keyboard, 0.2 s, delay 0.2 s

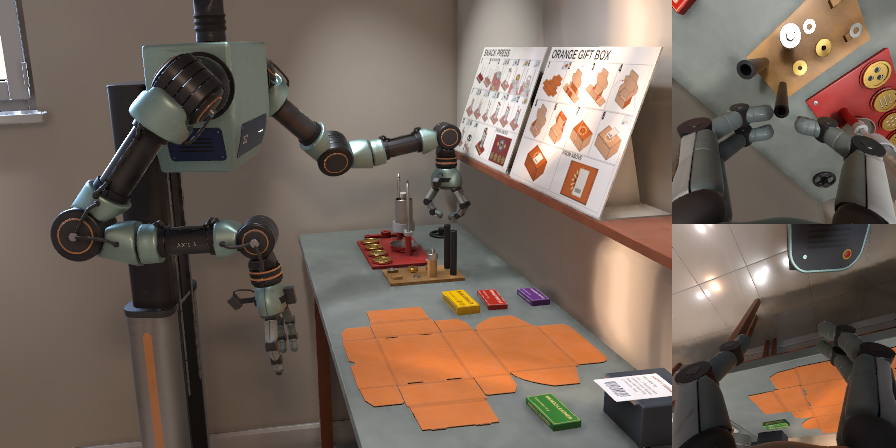R -122 565 1208, 14 99 -1, 12 0 99, 74, tips 0 -46 145, 12 45 147, -12 45 147. L 292 489 1901, 0 100 0, -84 0 54, 20, tips 0 19 129, 12 -18 131, -12 -18 130. Base. Camera 645, -1 25 97, 100 4 0

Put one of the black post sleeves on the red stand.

L> f17
